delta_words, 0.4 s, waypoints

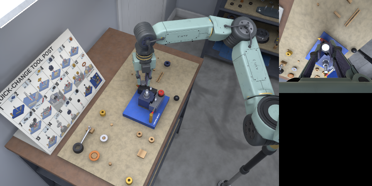R 26 792 655, 0 100 0, 98 0 19, 23. Base. Camera 906, 1 80 60, 100 -1 0

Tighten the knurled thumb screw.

R down 2 cw 51 close 9 B500500500
